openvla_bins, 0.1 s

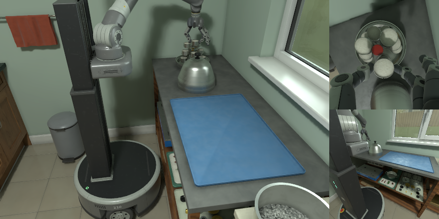R 217 -495 1731, 6 74 67, 97 12 -21, 46, tips 0 -36 176, 30 95 176, 0 33 178, -30 95 176. Base. Camera 1508, -2 -84 -54

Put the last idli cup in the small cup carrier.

128 128 128 128 128 128 53 128 128 128 128 128 128 128 128 128 128 128 128 128 128 128
